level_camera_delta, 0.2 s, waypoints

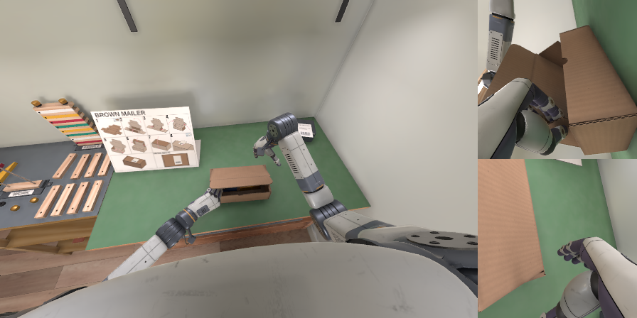R 123 566 404, 35 93 -13, -68 35 64, 96, tips 15 -12 123, 21 106 124, 4 106 125, -12 107 121, -28 102 104. L -101 604 288, 7 30 95, -97 26 -1, 0, tips 15 -36 123, 20 -47 124, 7 -49 124, -12 -52 120, -27 -65 108. Base. Head -9 54. Camera 705, 0 81 58, 100 0 0

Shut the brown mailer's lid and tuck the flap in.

R468504503482511497500t500499500i500500500m500500500r500500500l499503498 L500501500500500500500t503468484i498526484m498509495r501506497l500500500 B500500500 E500500
